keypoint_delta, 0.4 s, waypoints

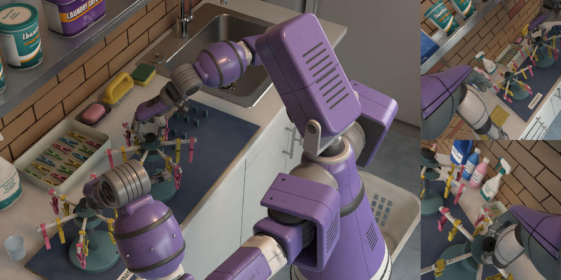R -160 1252 1359, 0 100 0, -100 0 5, 24, tips 15 28 124, 24 68 125, 6 67 125, -10 41 60. L -196 1028 874, 0 100 0, 62 0 -78, 90, tips 15 6 124, 23 -99 125, 6 -99 125, -10 -40 66. Base. Camera 1477, 1 68 73, 100 -1 0

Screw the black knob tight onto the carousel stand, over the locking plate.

R500501500474500479523500521t502517495i498491498m500492497r500501497 L499500500503501497497501504t500500500i500500500m500500501r500500500 B500500500
